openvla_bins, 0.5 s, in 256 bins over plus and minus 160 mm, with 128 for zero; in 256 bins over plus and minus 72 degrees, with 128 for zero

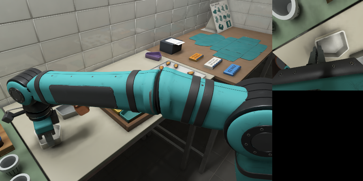R -293 174 647, 0 83 56, -51 -49 71, 4. Camera 539, 0 -82 -57

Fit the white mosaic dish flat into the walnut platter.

129 108 114 128 128 128 0
